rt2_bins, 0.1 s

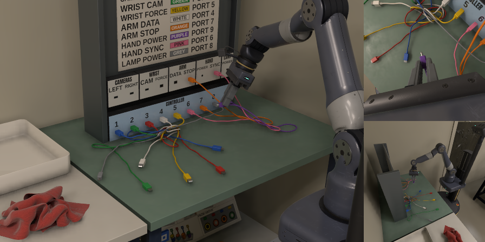R 594 -46 132, 20 39 -90, 89 -46 -1, 12. Base. Camera -599 1120 795, 71 -58 -40, -63 -78 2

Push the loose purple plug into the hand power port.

0 141 120 138 128 128 104 255 128 128 128
